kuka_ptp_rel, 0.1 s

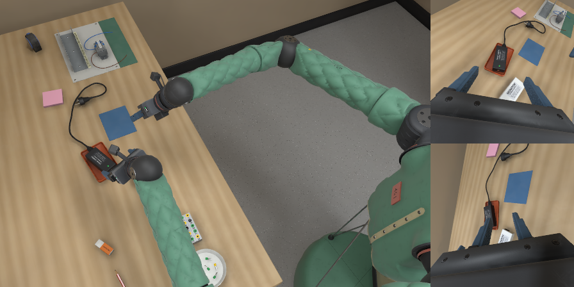R joints 83 41 -71 94 -129 77 89, 985 -214 180, 68 -1 -73, -45 -79 -41, 44. L joints 82 25 -74 83 -121 57 28, 1014 -42 146, 62 -41 -67, -54 -84 0, 98. Torso joints 516. Camera 645 519 1205, 6 -54 -84, -99 -15 3

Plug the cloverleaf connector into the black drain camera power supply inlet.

; hold
